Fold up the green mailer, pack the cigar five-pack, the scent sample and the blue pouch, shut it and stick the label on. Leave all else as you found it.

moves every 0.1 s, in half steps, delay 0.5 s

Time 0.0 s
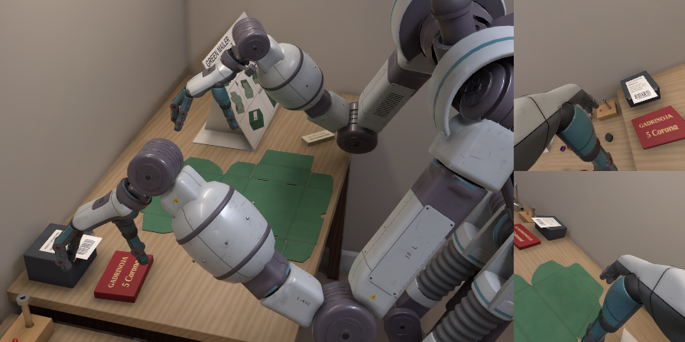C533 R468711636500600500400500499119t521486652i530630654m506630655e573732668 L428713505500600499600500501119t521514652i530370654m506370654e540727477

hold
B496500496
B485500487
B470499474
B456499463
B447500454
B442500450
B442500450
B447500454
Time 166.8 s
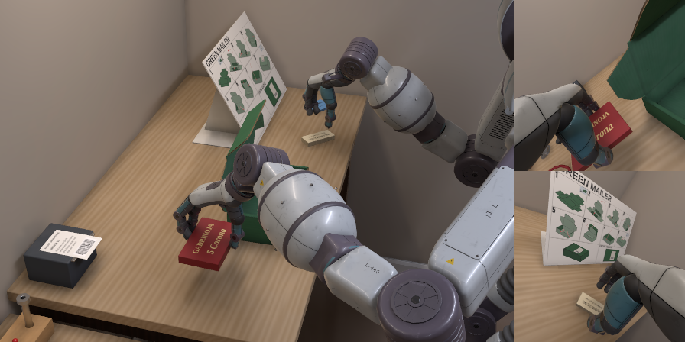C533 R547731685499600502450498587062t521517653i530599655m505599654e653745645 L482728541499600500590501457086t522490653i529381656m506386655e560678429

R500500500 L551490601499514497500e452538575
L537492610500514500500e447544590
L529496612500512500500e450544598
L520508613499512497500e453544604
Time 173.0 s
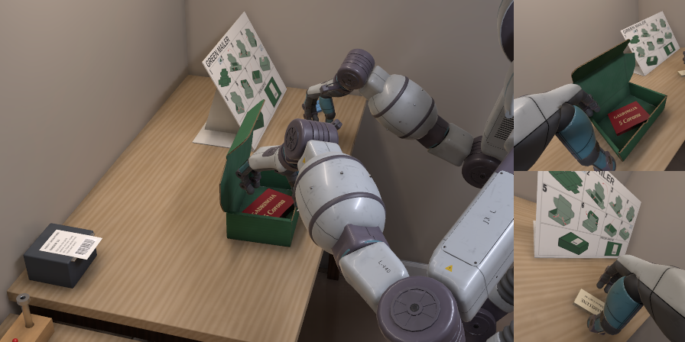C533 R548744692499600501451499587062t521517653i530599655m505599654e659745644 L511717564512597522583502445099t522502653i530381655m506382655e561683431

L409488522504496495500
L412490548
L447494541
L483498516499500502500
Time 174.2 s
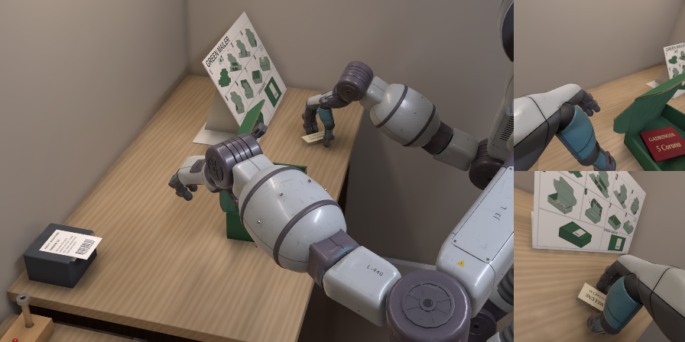C533 R548751692499600501452499588061t521517653i530599655m505599654e663746642 L479709550520590539589500454099t522502653i530383655m506382655e561676427

Rt500502500i500498500m500498500
R500504500t500505500i500495500m500495500 L499502502
Ri500495500m500495500
Rt500505500i500495500m500495500
R499502502i500495500m500495500
Rt500505500i500495500m500495500
Rt500505500i500494500m500495500
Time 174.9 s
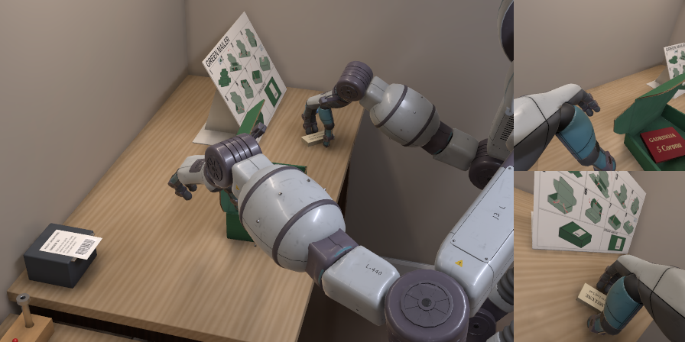C533 R548752693499600501452499588061t521517653i530599655m505599655e663746642 L478709550520590539589500454099t522502653i530383655m506382655e561676427

Rt500505500i500494500m500495500
Rt500506500i500494500m500495500
Rt500506500i500494500m500495500
Rt500506500i500494500m500495500
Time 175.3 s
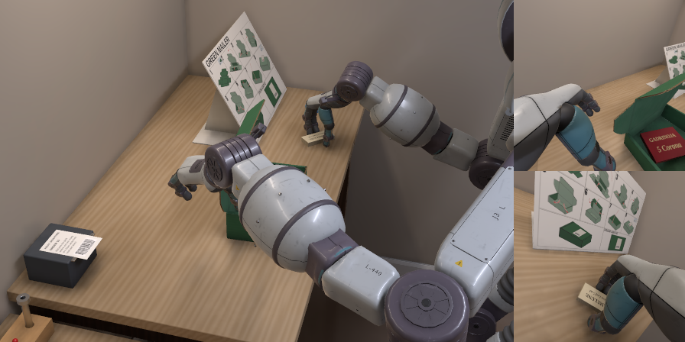C533 R548751692499600501452499588052t521519653i530592655m506592654e663746642 L478709551520590539589500454099t522502653i530383655m506382655e561676427

Rt500507500i500494500m500495500
Rt500502500i500499500m500495500
Rt501505499i500497499m500499500
R500502500t501509498i500495498m500499499
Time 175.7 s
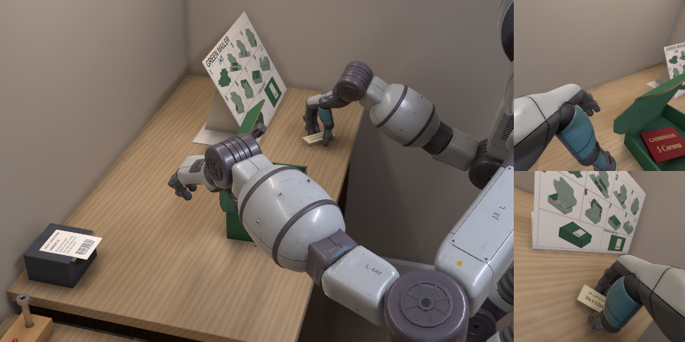C533 R548751693499600501452498588043t521522654i530585655m506586654e663746642 L478709551520590539589500454099t522502653i530383655m506382655e561676427

hold
Rt501510499i500495499m500498499
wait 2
R499492502 Lt500496500i500502500m500503500
R499480502 Lt500493500i500506500m500507500
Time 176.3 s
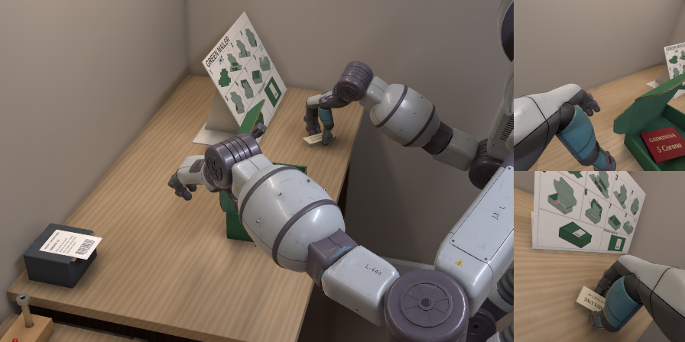C533 R548751693499600501452498588036t521524653i530580655m506581655e663746642 L478709551520590539589500454099t522502653i530383655m506382655e561676427

R500464500 Lt500490500i500509500m500510500
R502452496 Lt500489500i500510500m500511500
R498446486500494500500 Lt500489500i500510500m500510500
R490448471500488500500 L500500500t500489500i500510500m500510500
R482458442500478500500 Lt500490500i500511500m500511500
R475466414500468500500 Lt500491500i500511500m500511500
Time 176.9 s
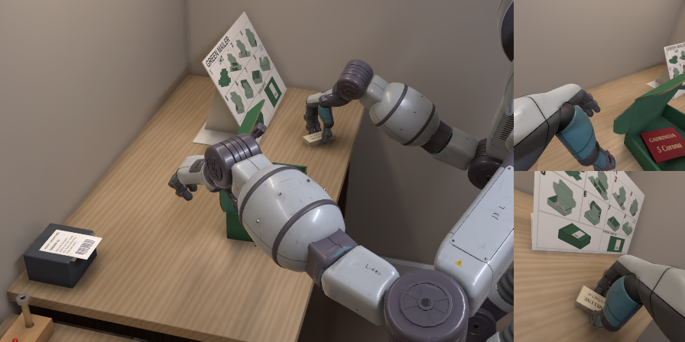C533 R548749693499600502452498588036t521525654i530580655m505581655e662746642 L478709551520590539589500454092t522498653i530385655m506385655e561676427

R473470400500462500500e487498503 Lt500492500i500505500m500505500
R472472395498460499500e482498505 Lt500498500i500505500m500504500
R470476394498458499500 Lt500498500
R467478395498456499500
